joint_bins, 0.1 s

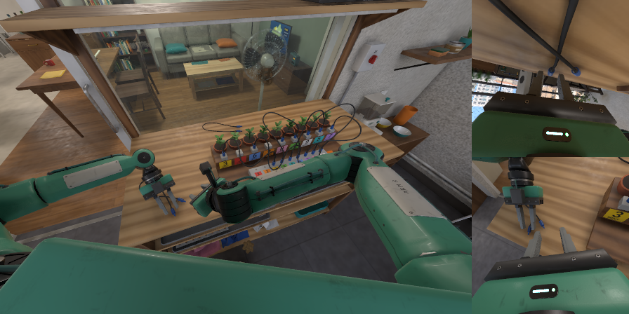R joints 73 10 -98 129 25 -71 69, 373 164 127, 41 63 -66, 84 -55 -1, 39. L joints 40 69 -64 113 113 -84 77, 347 284 24, -54 -50 -68, 68 -74 0, 30. Torso joints 697. Base. Head 6 49. Camera 132 11 605, 65 7 -76, 11 -99 0

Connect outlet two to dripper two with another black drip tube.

128 128 128 128 128 128 128 91 131 129 130 128 131 124 129 70 128 128 128 128 128 128
